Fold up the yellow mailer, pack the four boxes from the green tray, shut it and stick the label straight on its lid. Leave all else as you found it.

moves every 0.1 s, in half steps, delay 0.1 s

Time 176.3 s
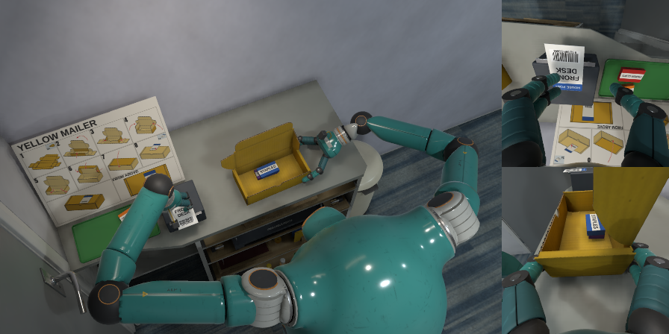C562 R527861444414540468464499593104t500439646i512560647m488561647e639825424 L425840393494599516407500464073t500546645i512455646m488455647e415769311

L404520475
L410520477
L426516483
L446512487
L471506491
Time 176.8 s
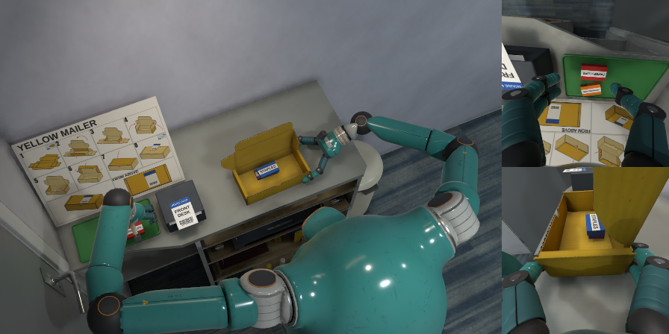C562 R527861444414540468464499593104t500439646i512560647m488560647e639825424 L402845388494599516407500464073t500546645i512455646m488455647e416769306

hold
hold
hold
hold
L498524509
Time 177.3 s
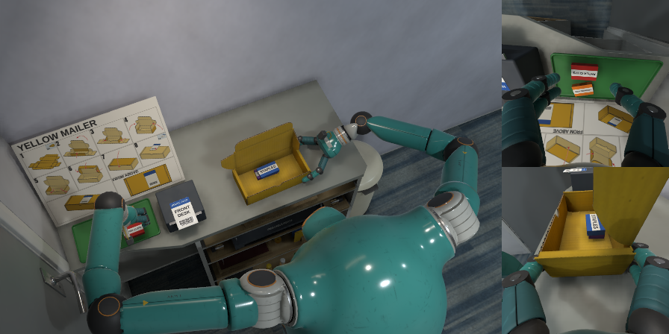C562 R527861444414540468464499593104t500439646i512560647m488560647e639825424 L400846387494599516407500464073t500546645i512455646m488455647e416769306

L496548515
L495558512e495520519
L495550509e496516517
L498542509e496518517
L499538504e497516513
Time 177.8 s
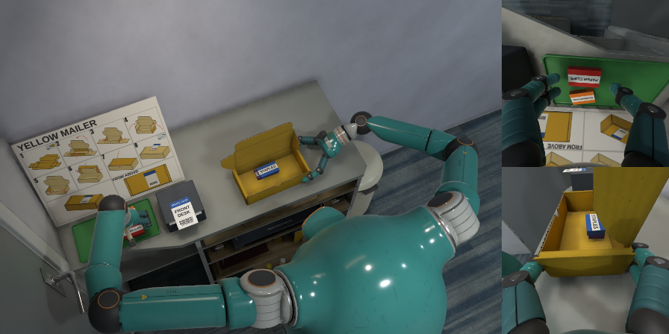C562 R527861444414540468464499593104t500439646i512560647m488561647e639825424 L399857390494599516407500464073t500546645i512455646m488455647e414775312

L499532504
L497530503
L499520502
L500506500
Lt500495500i500506501m500505500
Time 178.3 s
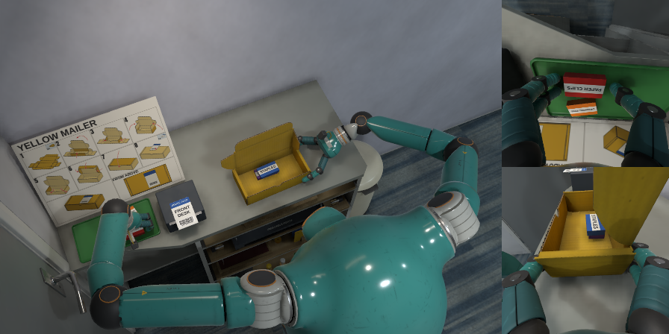C562 R527861444414540468464499593104t500439646i512560647m488561647e639825424 L399864391494599516407501464073t500546645i512456646m488455647e414777313

hold
Lt500495500m500505500
Lt500495500i500505500m500505500
Lt500495500i500505500m500505500
Lt500495500i500501500m500505500
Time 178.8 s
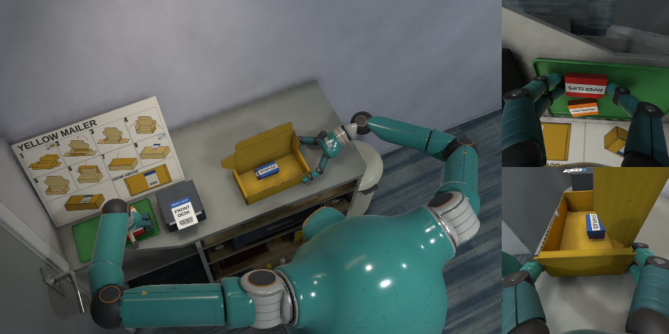C562 R527861444414540468464499593104t500439646i512560647m488561647e639825424 L399864391495599516407501464063t500539645i512458646m488461647e414777313

Lt500495500m500505500
Lt500498500i500503501m500502500
Lt500495499i500506500m500505499
Lt500492499i500509500m500508499
hold
Lt500491499i500509500m500509499
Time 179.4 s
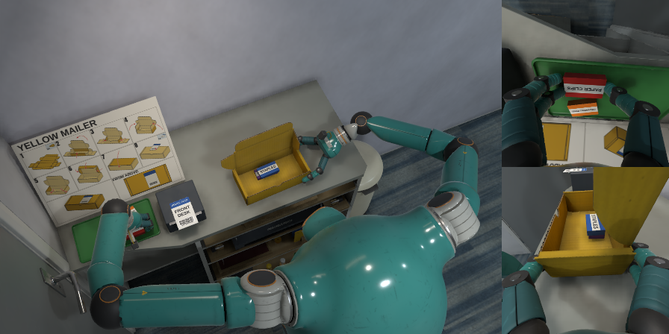C562 R527861444414540468464499593104t500439646i512560647m488561647e639825424 L399864391495599516407501463057t500535645i512461646m488462647e414777313

Lm500511498
Lt500491498i500506500
hold
L498488496
L499460494
L501428496
L505414494
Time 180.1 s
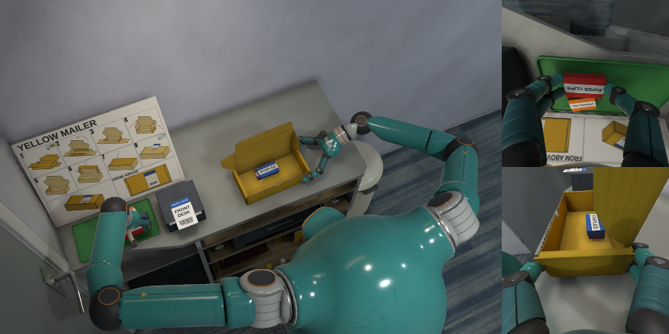C562 R527861444414541468464499593104t500439646i512560647m488561647e639825424 L399856390494599516407500463055t500535645i512463646m488463646e415774311

L521416497
L544426503
L569446511
L590472517
L601490522
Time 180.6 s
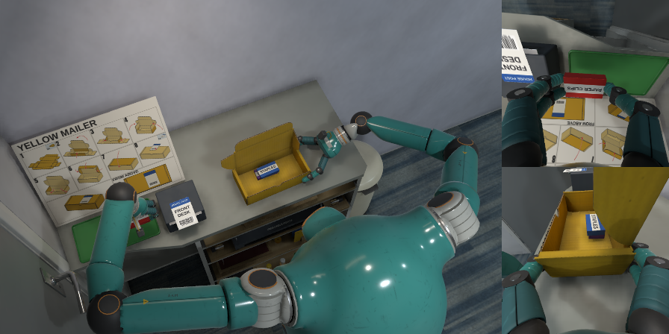C562 R527861444414540468464499593104t500439646i512560647m488561647e639825424 L416839392493598516407500463055t500535645i512463646m488463646e416768308

L605496524
L605500527
L604504531e495514556
L604506531
L603504533
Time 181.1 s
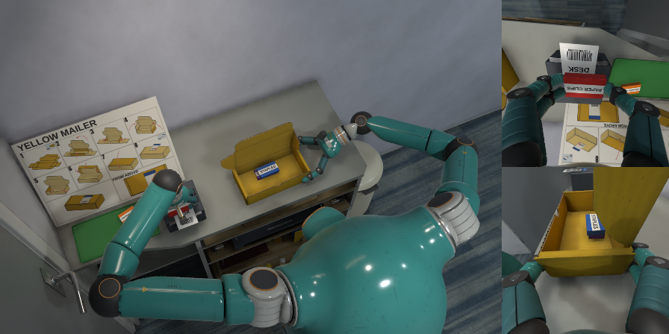C562 R527861444415541468464499593104t500439646i512560647m488561647e639824424 L441839399493598516407499463055t500535645i512463646m488463646e415772322

L603508533500498497500
L601508535
L601508535
L603506533
L603506533e539518600
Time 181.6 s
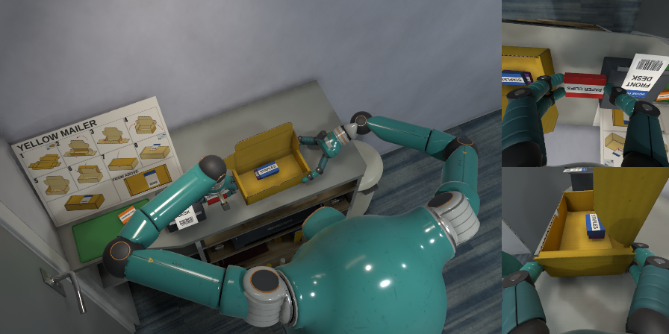C562 R527861444415541468464499593104t500439646i512560647m488561647e639824424 L471841409494599516407500463055t500535645i512463646m488463646e419780347

L601508535e548516599
L602510537500498500500e556518598
L600510539
L596512541
L592516540
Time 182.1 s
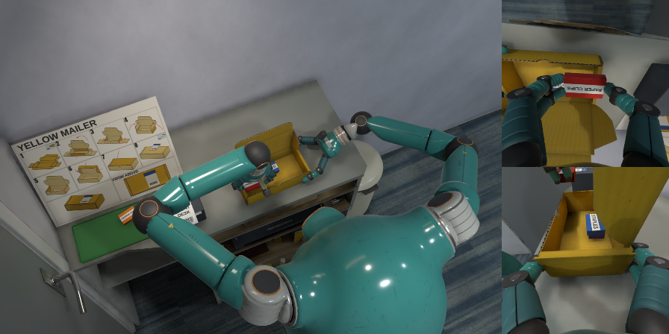C562 R527861444415540468464499593104t500439646i512560647m488561647e639825424 L496843419493599516408500462055t500535645i512463646m488463646e435785372

L576526534
L551538526
L526548519
L507556511
L501554506
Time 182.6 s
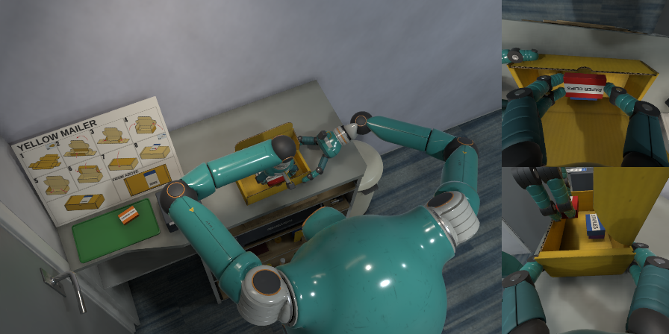C562 R527861444415540468464499593104t500439646i512560647m488561647e639825424 L508854425493599516408500462055t500535645i512463646m488463646e445792382

L497550503
L499542504
L499532502
L498520499t500495500i500502500m500505500
Lt500501500i500501500m500501500
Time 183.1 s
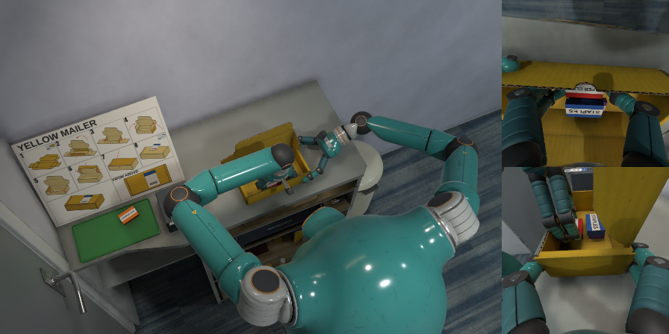C562 R527861444415540468464499593104t500439646i512560647m488561647e639825424 L507864426494599516408500461056t500536645i512463646m488463646e446798381

Lt500501500i500498500m500498500
Lt500502500i500497500m500497500
Lt500503500i500495500m500496500
L501502498t500508500i500492501m500494500
Lt500506500i500492501m500496500
Li500491501m500498500
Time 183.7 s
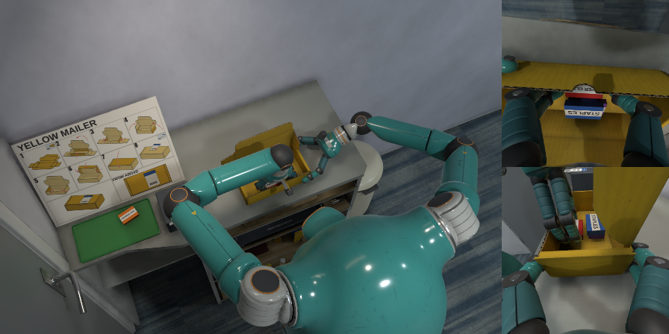C562 R527861444414540468464499593104t500439646i512560647m488561647e639825424 L507864426494599516408501461066t500542646i512460646m488458647e446798381

Li500491501
Li500491501
Li500491500
Li500491500
Li500491500
Li500491500
L503488497
L505464494
L506434492
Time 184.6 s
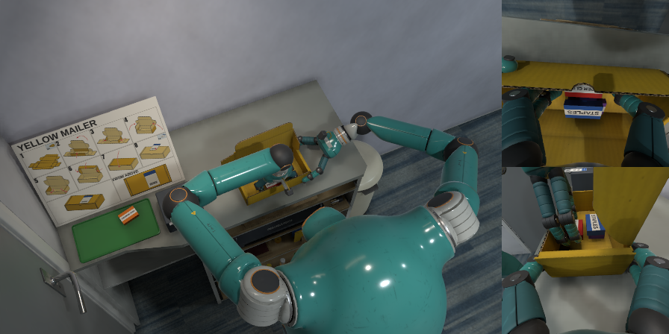C562 R527861444415540467464499593104t500439646i512560647m488560647e639825424 L507862426494599516408501461074t500544646i512450647m488457647e445796381

L502414488i500499500e495444503
L483418480t500499500i500507500m500502500
L449438471t500498500i500502500
L421460463499498502500t500494500i500504501m500505500
L408478460500496500500t500499500i500505500m500501500
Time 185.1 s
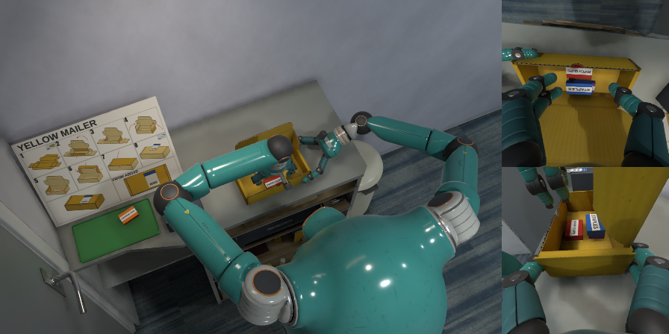C562 R527861444414540468464499593104t500439646i512560647m488561647e639825424 L501843420493598517408500462071t500543646i512451647m488458647e436785374

L404490459498496499500i500505500
L403494461497496500500
L400494464499494502500i500504500
L402494465500494500500i500503500
L400496464500494500500
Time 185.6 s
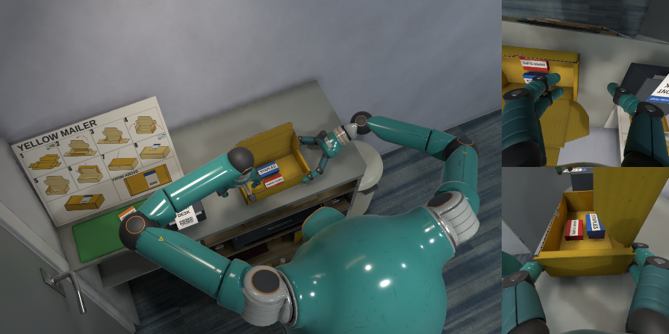C562 R527861444414540468464499593104t500439646i512560647m488561647e639825424 L472840409493599516410500457067t500542646i512458647m488459647e420781350

L399496465500494500500e470472405
L400498467499494502500e477470408
L399498468499494502500
L398496470500492500500
L396498471500492500500
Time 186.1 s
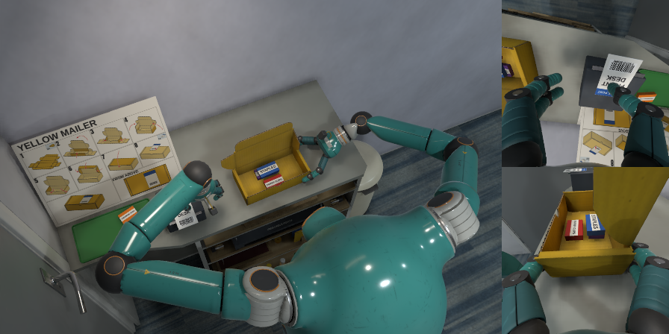C562 R527861444414540468464499593104t500439646i512560647m488561647e639825424 L448840400492599515412500453066t500542646i512458647m488459647e415774325

L396502479500492500500
L397508487500492500500
L396512497500492503500
L396516507500492503500
L398518514500492500500
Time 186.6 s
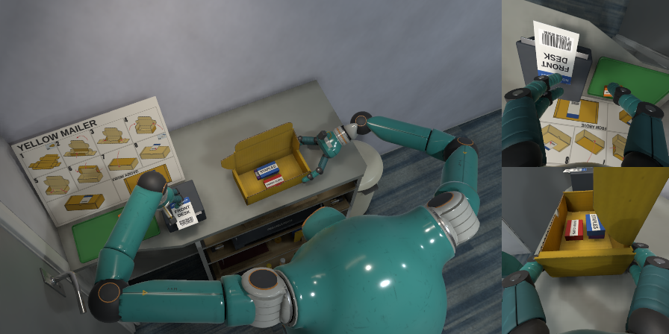C562 R527861444414540468464499593104t500439646i512560647m488561647e639825424 L419841397491598515416500446066t500542646i512458647m488459647e415772315

Rt500528501i500476501m500478501 L402520515500492500500
L416518514502494501500
L434512510500496503500e499506520
L458508507500496503500
L482502503
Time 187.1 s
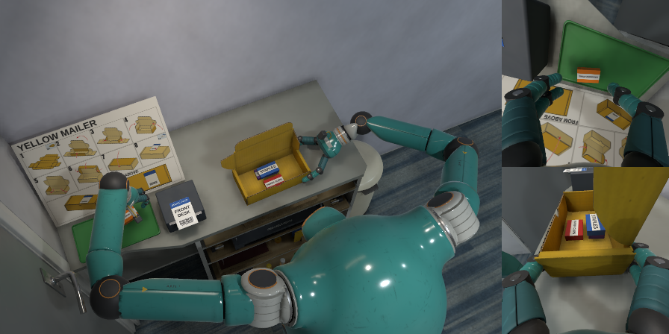C562 R527861444415541468464499593104t500439646i512560647m488561647e639825424 L397846400490599514419500442066t500542646i512458647m488459647e414775319

hold
L500500500500500500500
hold
hold
L498524506
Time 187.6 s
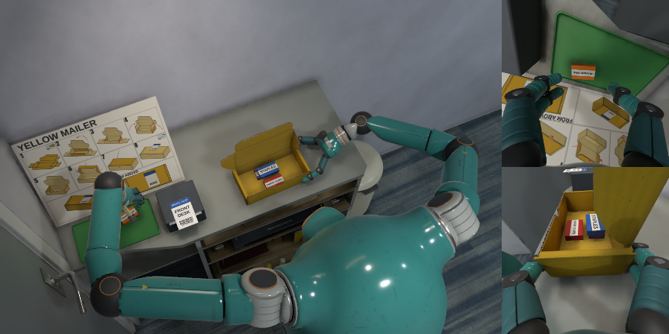C562 R527861444415540468464499593104t500439646i512560647m488561647e639825424 L396846400490598514419500441066t500542646i512458647m488459647e414775319

L495548512
L494556513500498500500
L494550511
L496542507
L498536506
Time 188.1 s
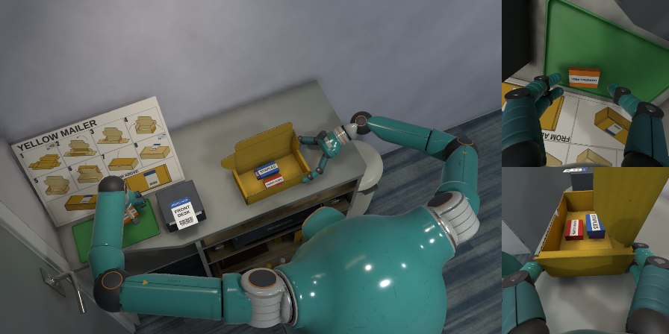C562 R527861444415540468464499593104t500439646i512560647m488561647e639825424 L395859403490598514420500440066t500542646i512458647m488459647e414781324

L497534503
L499532502
L499518502
hold
L498506499
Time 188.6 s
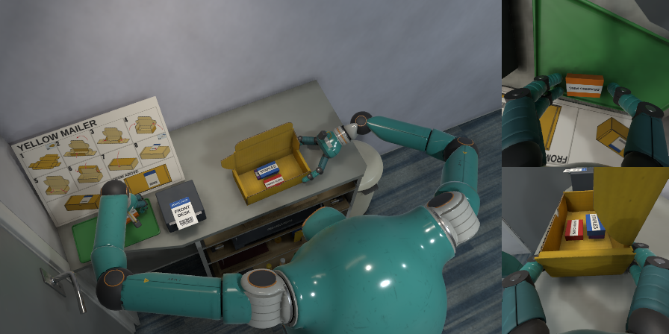C562 R527861444414540468464499593104t500439646i512560647m488561647e639825424 L394864403490598514420500440066t500542646i512459646m488459647e414784325

Lt500496500i500504500m500504500
Lt500495500i500505500m500505500
Lt500495500m500505500
Lt500495500m500505500
Lt500495500i500505501m500505500
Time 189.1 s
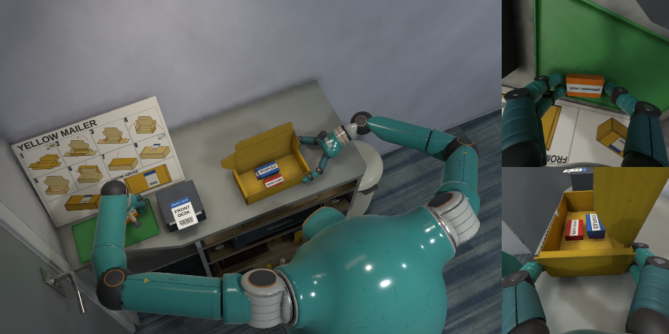C562 R527861444414540468464499593104t500439646i512560647m488561647e639825424 L394864403490598515420501440058t500537646i512460646m488464647e414784325

Lt500495500m500505500
Lt500498500i500500501m500501500
Lt500497499i500503500m500503499
Lt500494499i500506500m500505499
Lt500491498i500508499m500508499
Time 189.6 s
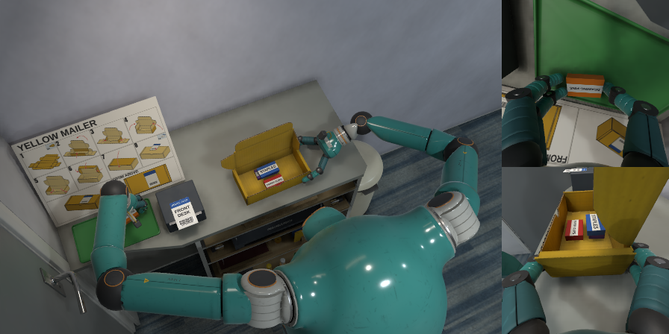C562 R527861444414540468464499593104t500439646i512560647m488561647e639825424 L394864403490598515420501440053t500533645i512461646m488466647e414784325

hold
Li500508500m500510499
Lt500492498i500505500m500511498
hold
Lm500511498
L500500497
L501474496
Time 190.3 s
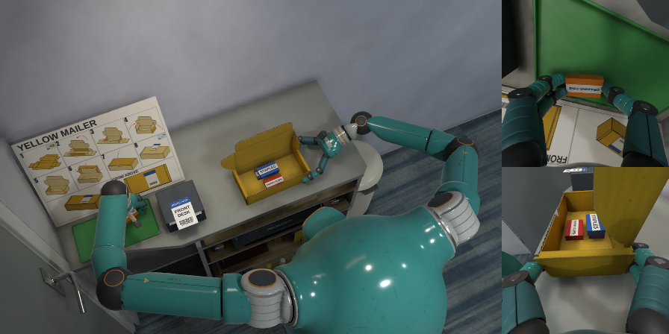C562 R527861444414540468464499593104t500439646i512560647m488561647e639825424 L394864403490598514420501440050t500532645i512464646m488466647e414784325

L501444496499502502500
L504420495500504500500
L511416493500504500500
L529420487500504500500
L552434484498506499500
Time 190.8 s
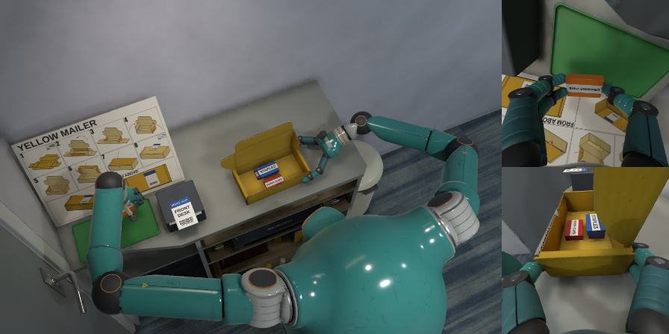C562 R527861444415540468464499593104t500439646i512560647m488561647e639825424 L397845401490598515418500443050t500532645i512465646m488466647e414776320

L578458481498506499500
L595480480500506500500
L603494482500506500500e503482487
L604498487498506499500e502490501
L606500497498506499500e501500521
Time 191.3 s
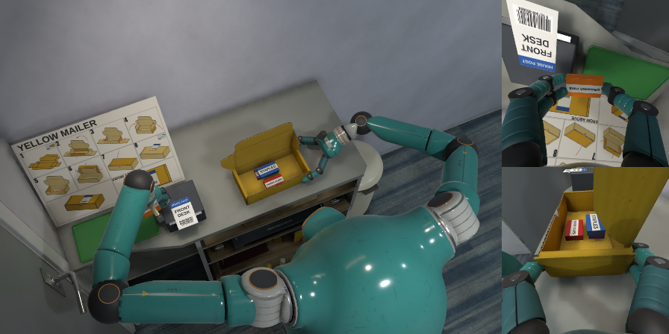C562 R527861444414540468464499593104t500439646i512560647m488561647e639825424 L422839397490598515415500447050t500532645i512465646m488466647e415770315

L606502507498508499500
L605506517498508499500
L602506527500506497500
L603506533500506497500
L603506533500506500500
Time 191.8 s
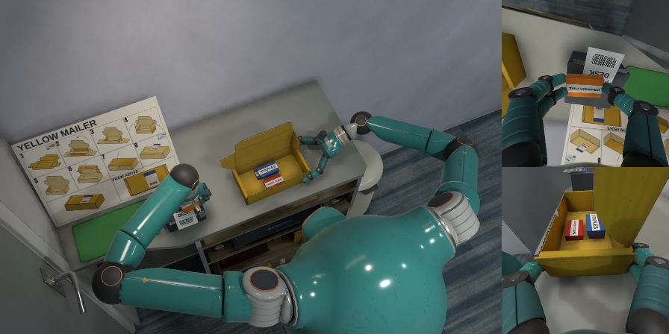C562 R527861444415540468464499593104t500439646i512560647m488561647e639825424 L450840402492599515412500453050t500532645i512465646m488466647e415775330

L603508533500506500500e520522592
L601508535500508500500
L601508535498508499500
L600508533500506497500
L598508535501504498500
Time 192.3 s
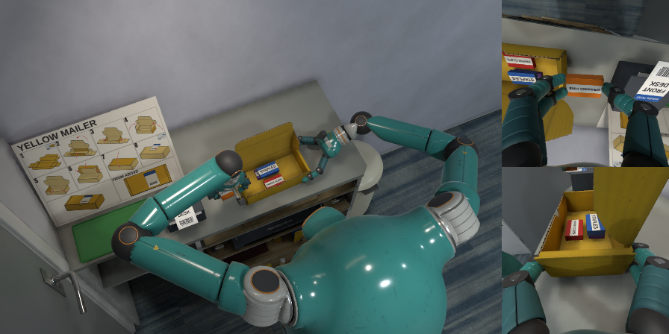C562 R527861444415540468464499593104t500439646i512560647m488561647e639825424 L478842411493599515409500458050t500532645i512465646m488466647e423782356

L597510539500504500500
L598510542500504500500
L595512542500504500500
L580522538e564512564
L561532533501502498500
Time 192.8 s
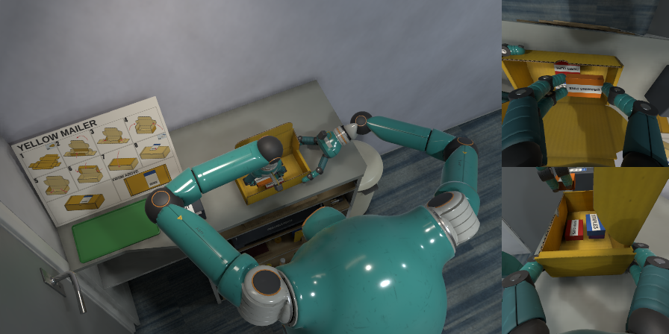C562 R527861444414540468464499593104t500439646i512560647m488561647e639825424 L504846423493599515408499461050t500532645i512465646m488466647e441787378

L533542522
L513550513
L501552508
L498548506
L497536503
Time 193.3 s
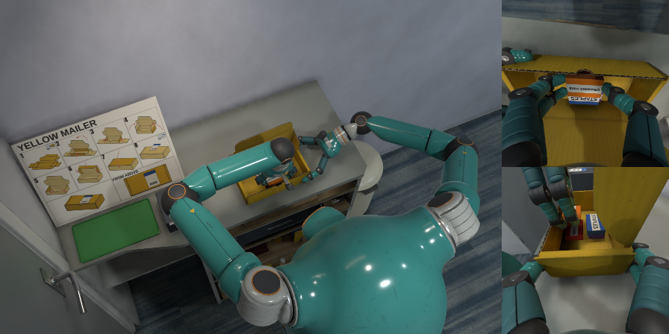C562 R527861444415540468464499593104t500439646i512560647m488561647e639825424 L507858426494599516408500462050t500532645i512465646m488466647e445794381

L499524502t500494499i500502500m500508499
Lt500498500i500501500m500503500
Lt500501500i500499500m500499500
Lt500502500i500498500m500498500
L500502500t500503500i500496500m500496500
Lt500504500i500495500m500496500
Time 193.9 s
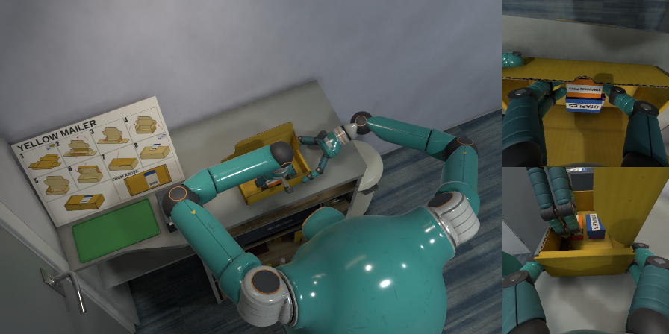C562 R527861444414540468464499593104t500439646i512560647m488561647e639825424 L507861426494599516408500462053t500534645i512464646m488464647e445796381

Lt500507500m500495500
Lm500497500
hold
hold
Li500500501
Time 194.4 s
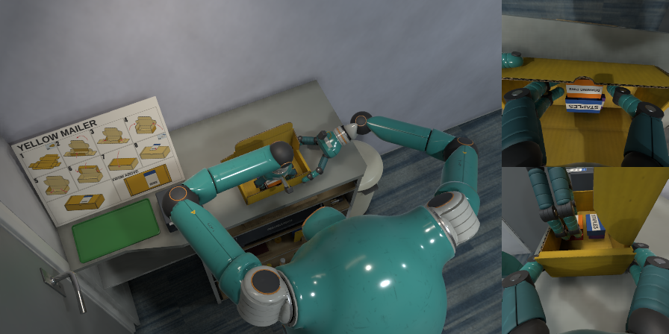C562 R527861444414540468464499593104t500439646i512560647m488561647e639825424 L507861426494599516408500462065t500542645i512459647m488460647e445796381

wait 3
L501496498
L501474496
L501448493t500496500i500504500m500504500
L497426487t500489500i500511500m500511500
L488420483501500496500t500496500i500502500m500503500
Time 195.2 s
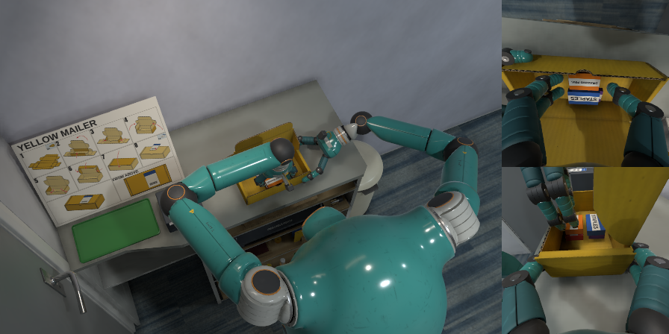C562 R527861444414540468464499593104t500439646i512560647m488561647e639825424 L507851425494598516408500462057t500538645i512463647m488463647e444790381

L455438473506500484500t500498500i500502500m500502500
L420466462507498472500t500499500i500502500m500501500
L402482458510498466500t500495499i500505499m500505499e390496363
L403488461510496466500t500497500i500503500m500503500
L418490474507492467500i500502500
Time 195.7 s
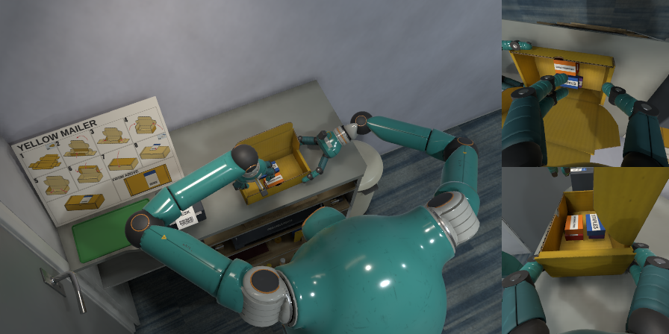C562 R527861444414541468464499593104t500439646i512560647m488561647e639825424 L488841415517596524411525461047t500532645i512468647m488468646e422787353

L435490488502488466500t500495500i500504500m500504500
L447490498498484467500t500499500i500502500m500501500
L453492503496482468500t500495499i500504499m500504499
L461492507494480469500t500501500i500501500m500501500
L467492509494480469500i500499500
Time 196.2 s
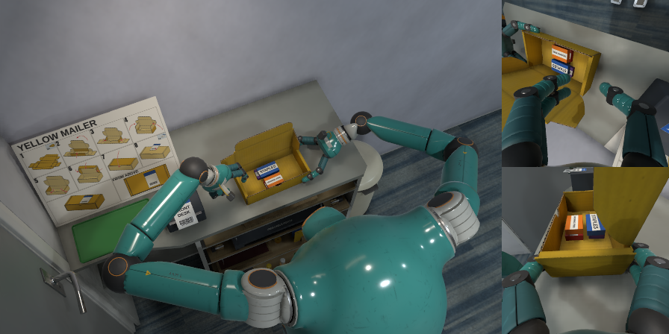C562 R527861444414540468464499593104t500439646i512560647m488561647e639825424 L474838415543586528432551447040t500529645i512471646m488471646e415786333

L468494510494480469500i500499501m500499501
L468494510493480471500i500499500
L470494511493480471500
L470494511493478471500
L471494510493478471500
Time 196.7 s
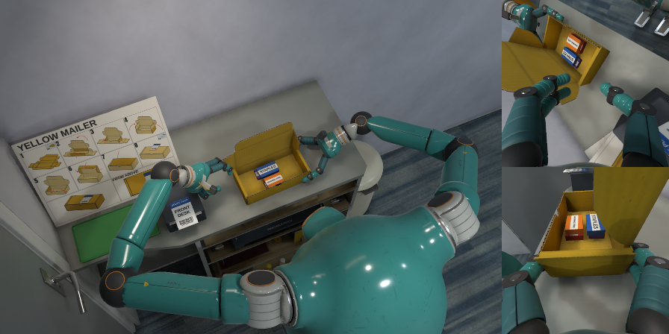C562 R527861444414540468464499593104t500439646i512560647m488561647e639825424 L467836417558575532457561434043t500530645i512470647m488470647e414789326

L470494509493480471500
L471494510494480469500
L471494510494480469500e499510486
L473494511493480471500
L474494512493480471500
